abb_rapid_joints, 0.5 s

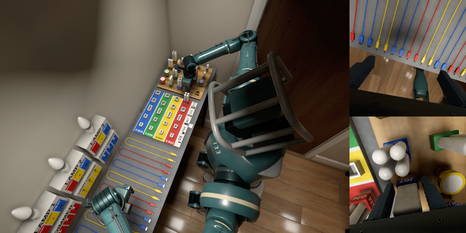R joints 91 90 -108 120 81 -75 37, 325 -411 49, 0 0 -100, -11 -99 0, 48. L joints -26 125 29 114 118 -76 37, 394 314 234, 0 0 -100, 0 -100 0, 110. Torso joints 420. Base. Camera 169 322 1045, 16 -46 -87, -96 -27 -4
T_ROB_R: MoveAbsJ [90.8,90.5,-108.3,119.7,81.1,-75.2,37.0], vmax, fine, tool0;
T_ROB_R: g_MoveTo 47.7;
T_ROB_L: MoveAbsJ [-26.3,125.5,28.8,113.6,118.4,-76.0,36.9], vmax, fine, tool0;
T_ROB_L: g_MoveTo 110.0;
Set_torso [419.6];
Set_base [0.0,0.0,0.0];

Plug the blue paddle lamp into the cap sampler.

T_ROB_R: MoveAbsJ [90.7,90.5,-108.3,119.7,81.0,-74.9,37.0], vmax, fine, tool0;
T_ROB_R: g_MoveTo 7.1;
Set_base [-0.1,0.1,0.0];
